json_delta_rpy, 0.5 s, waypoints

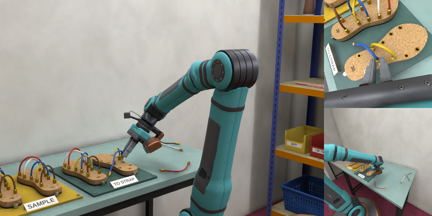R 445 69 71, 17 59 -79, 97 -26 1, 10. Camera -980 1003 627, 77 -61 -21, -62 -79 1

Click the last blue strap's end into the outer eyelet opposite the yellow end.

{"arm": {"position": {"x": 3.0, "y": -6.3, "z": -0.5}, "rotation": {"roll": 0.5, "pitch": 0.0, "yaw": -0.1}, "grip": 0.00}}
